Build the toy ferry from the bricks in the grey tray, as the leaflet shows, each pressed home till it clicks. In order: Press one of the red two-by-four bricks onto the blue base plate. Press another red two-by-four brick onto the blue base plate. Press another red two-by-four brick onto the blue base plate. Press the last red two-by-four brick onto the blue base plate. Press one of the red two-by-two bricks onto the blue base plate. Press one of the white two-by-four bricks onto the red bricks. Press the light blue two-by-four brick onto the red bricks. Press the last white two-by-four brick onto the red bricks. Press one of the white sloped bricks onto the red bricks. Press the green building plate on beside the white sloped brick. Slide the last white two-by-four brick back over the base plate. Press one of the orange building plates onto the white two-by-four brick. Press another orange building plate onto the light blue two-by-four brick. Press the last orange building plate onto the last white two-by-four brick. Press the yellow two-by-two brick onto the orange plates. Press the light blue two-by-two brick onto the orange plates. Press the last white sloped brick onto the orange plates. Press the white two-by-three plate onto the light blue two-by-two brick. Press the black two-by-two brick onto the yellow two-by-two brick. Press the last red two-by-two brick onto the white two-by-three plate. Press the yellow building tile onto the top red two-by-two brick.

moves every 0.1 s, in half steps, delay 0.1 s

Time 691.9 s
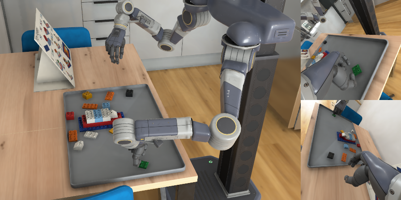C533 R461688634500600500465500406037t515521624i523573626m506572626r490540566l479539560e521685683 L491717492500600500470500405017t516475606i517431608m506456574r490460566l479461560e555666469

L503524502
L503518499
hold
hold
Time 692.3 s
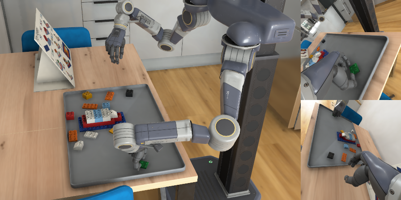C533 R461688634500600500465500406037t515521624i523573626m506572626r490540566l479539560e521685683 L491721492501600500470500405017t516475606i517431608m506456574r490460566l479461560e555668470

hold
Lt501496500i500505500
hold
L500500500
Lt501498500i501505500
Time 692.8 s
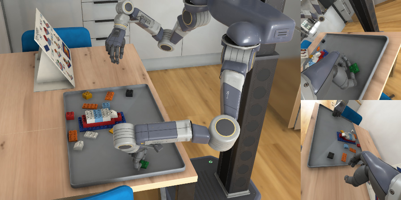C533 R461688634500600500465500406037t515521624i523573626m506572626r490540566l479539560e521685683 L491721492500600500470500405012t517472606i517435608m506456574r490460566l479461560e555668470

Lt500500501i500501500
Lt500500499i501503498m500500499l500500499
L502500501t500498499i501503498m500500497r500500498l500500498
Lt500497498i501505498r500500497l500500497
Lt500496498m500500497
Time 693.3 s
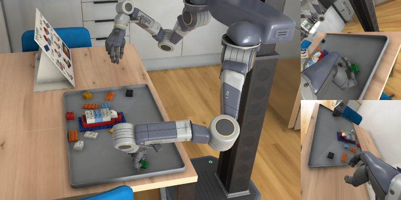C533 R461688634500600500465500406037t515521624i523573626m506572626r490540566l479539560e521685683 L491721492500600500470500405011t517472606i518436607m506456573r490460566l479461559e554668470

Lt500496498i500505499m500500497r500500497l501499498
Lt500495498i500506498m500500497l501499498
Lm500500497r500500497l501499498
Lt500494497i501507497m500500497r500499498l500500498
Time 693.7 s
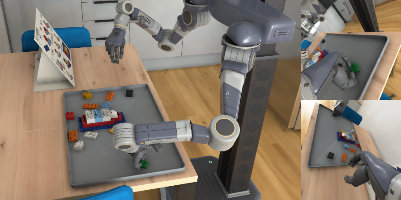C533 R461688634500600500465500406037t515521624i523573626m506572626r490540566l479539560e521685683 L491721492500600500470500405010t518471606i518436608m506456569r490460562l479460556e554668470

hold
Lt500492497i501509497m500500497r500499498l500499498
hold
Lt501491496i502510496m500499498r499499497l500499498
L499492504
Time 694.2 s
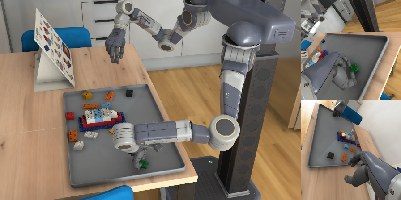C533 R461688634500600500465500406037t515521624i523573626m506572626r490540566l479539560e521685683 L491721492500600500470500405010t517471607i518436608m506456565r490459559l479459553e554668470

L498478511
L491472532499496502500m500500499r500499499l500499499e494492498
L480478566499488502500e487502506
L471484587500480500500e480512513
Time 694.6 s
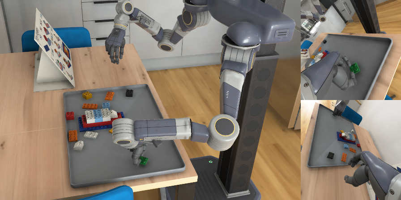C533 R461688634500600500465500406037t515521624i523573626m506572626r490540566l479539560e521685683 L490718496500600500471500404011t518471607i518436608m506455564r490458557l478459552e554667470

L467486596502476501500e477514516
L468486599502474501500e476514518
L468486599500472500500e472514520
L468486599500472500500e468510522
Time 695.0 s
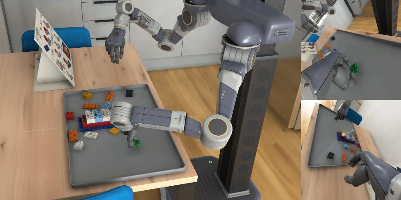C533 R461688634500600500465500406037t515521624i523573626m506572626r490540566l479539560e521685683 L482715516500600500488500401011t518471607i518436608m506455563r490457557l478458551e549670473

L468486599502472501500e466508523
L466486598502472501500e462506525
L468486599502472501500e458502527
L470486595501474503500e454498529
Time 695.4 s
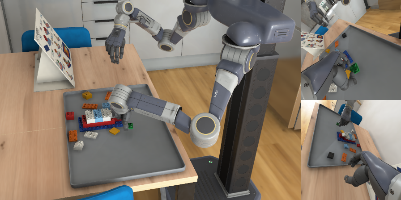C533 R461688634500600500465500406037t515521624i523573626m506572626r490540566l479539560e521685683 L474712538501600500510500400011t518471607i518436608m506455563r490457557l478458551e541671478

L470488588499480502500e452494533
L478498569500486500500e460496531
L489514538
L498520513
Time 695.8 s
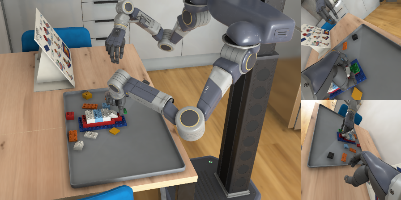C533 R461688634500600500465500406037t515521624i523573626m506572626r490540566l479539560e521684683 L468710558500600499525499403011t518471607i518436608m506455563r490457557l478458551e531670485

hold
hold
hold
hold
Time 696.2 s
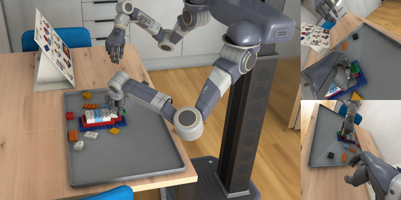C533 R461688634500600500465500406037t515521624i523573626m506572626r490540566l479539560e521685683 L467712559500600500526500403011t518471607i518436608m506455563r490457557l478458551e530671486

hold
hold
L501500498
hold
L501498498
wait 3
L499500497
L498502496500498500500
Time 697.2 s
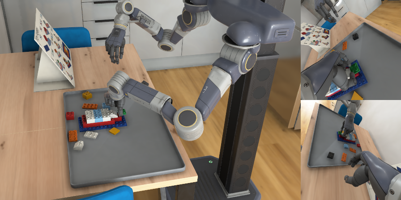C533 R461688634500600500465500406037t515521624i523573626m506572626r490540566l479539560e521685683 L467712559500600500526500403011t518471607i518436608m506455563r490457557l478458551e530671486

L498504499
L500508500
L503512499
L503516499
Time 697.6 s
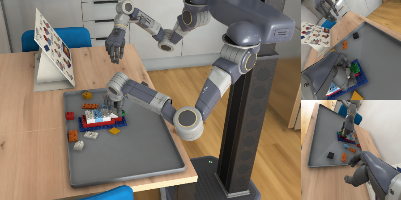C533 R461688634500600500465500406037t515521624i523573626m506572626r490540566l479539560e521685683 L466714559500600500526500404011t518471607i518436608m506455563r490457557l478458551e530672486

L503518499t500491495i501509497m500500499r500499499
L503518499
L503520499
Lt501491496i502510496
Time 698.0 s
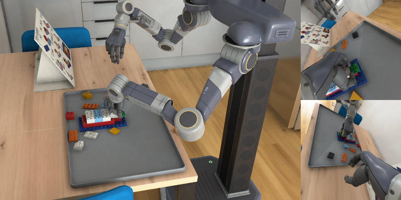C533 R462688634500600500465500406037t515521624i523573626m506572626r490540566l479539560e521684683 L466715559500600500527501404011t517471606i518436607m506455563r490457556l478458551e531673487

hold
hold
hold
R511498502500506500500 L503508499t500494498i501508498
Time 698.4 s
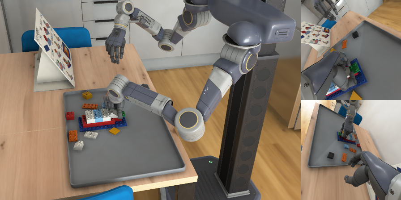C533 R462688634500600500465500406037t515521624i523573626m506572626r490540566l479539560e521685683 L466715559500600501527501404011t518471606i518435606m506455562r490457556l478458551e531673487

R523498506500512500500 L503500499t500498499i500503499
R532498509500516500500e535508509 L503500499t500501500i500499500
R537498510500520500500e544504517 L503500499t500503500i500498500
R535498509500518500500e539506509 Lt500504500i500496500
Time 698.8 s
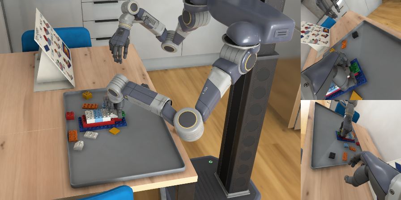C533 R466688635500600500456500410037t515521624i523573626m506572626r490540566l479539560e526686684 L466715559500600500526500404011t518471606i518435606m506455562r490457556l478458551e531673487

R527500506500512500500e526508501 L502496501t499505500i499495500
R513500502 L500486507t498510501i498488501m500501505r500502503l500502503
L495476518500502500500t497514510i498482514m500501506r500501503l500501503
L486482546500510500500t498517517i498484518m500499507r500502506l500501504e462480525
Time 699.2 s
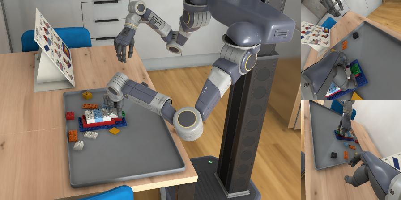C533 R471688637500600500449500414037t515521624i523573626m506572626r490540566l479539560e532688685 L466713560500600500526500404024t517480607i517426608m506456565r490458557l478459553e530672487

L480492573502516501500t499514516m500500506r500501503l501503504e445480547
L476498590502522501500i499496505m500500505r500500502l501502504e437480566
L475506596499526502500t501500503i500498501m500501504r500502503e438482579
L471510598500526500500t500495501r500502503e442482591
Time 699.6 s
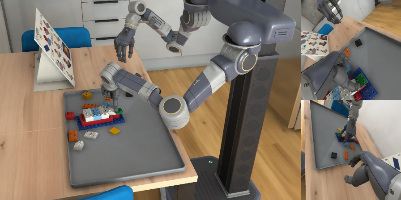C533 R471688636500600500449500414037t515521624i523573626m506572626r490540566l479539560e532687685 L461711576500600500513499401053t516502623i515412625m506456572r490459561l479461557e519667496

L471510598502526501500t499493501r500501503l500500502e449480598
L474508590503524502500t496491501i500499500r500500502
L475510582503522502500t492490500
L479510561503514502500t491492500r500499501
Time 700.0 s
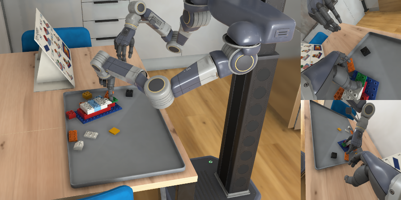C533 R471688637500600500449500414037t515521624i523573626m506572626r490540566l479539560e532687685 L455711597501600499494499400051t522499624i515410625m506456574r490460565l478461559e507662518

L489510538504506501500t492492500
L496510517t494494500
hold
hold
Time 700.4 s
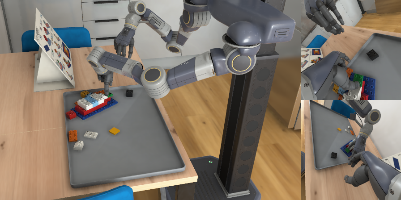C533 R471688636500600500449500414037t515521624i523573626m506572626r490540566l479539560e532688685 L452711605500600499490499400048t515497624i515410625m506456574r490460566l478461560e504659530

Lt497493501
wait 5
R501500498 Lt498493500
hold
Lt499493500
hold
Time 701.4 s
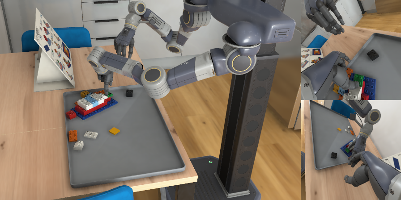C533 R471688636500600500449500414037t515521624i523573626m506572626r490540566l479539560e532688685 L452711605500600499490499400048t514496624i515410625m506456574r490460566l478461560e504659530

L502510497t499494501
L502508497
L502492497
L502474497
R502498497 L502462497t501497500
L502462497t502504499
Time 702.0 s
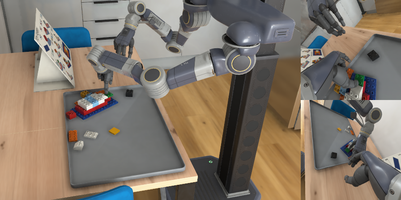C533 R470688637500600500449500414037t515521624i523573626m506572626r490540566l479539560e532688685 L452708605500600500490500401043t513491625i515410625m506456574r490460566l478461560e503658529

R504498498 L504476498t502505499e495484497
hold
Lt500503500
hold
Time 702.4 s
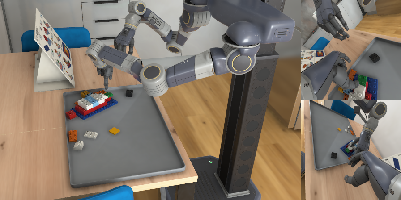C533 R471688636500600500449500414037t515521624i523573626m506572626r490540566l479539560e532688685 L452703605500600500490500401047t515495624i515410625m506456574r490460566l478461560e503655528

Lt500501500
hold
L498500492500496500500t501496496i500507489
L493502481500490500500t501490489i501512483
L489504476499482502500t501489483i501511484
